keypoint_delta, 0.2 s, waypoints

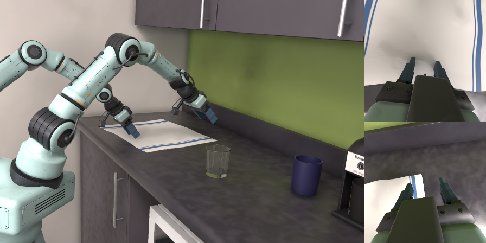R 125 355 1533, 57 71 41, 59 0 -81, 68. L -183 454 1584, 50 80 32, 54 0 -84, 50. Camera 1373, 1 24 97, 100 -6 0

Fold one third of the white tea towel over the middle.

R500501501 L480501498501502481507502495
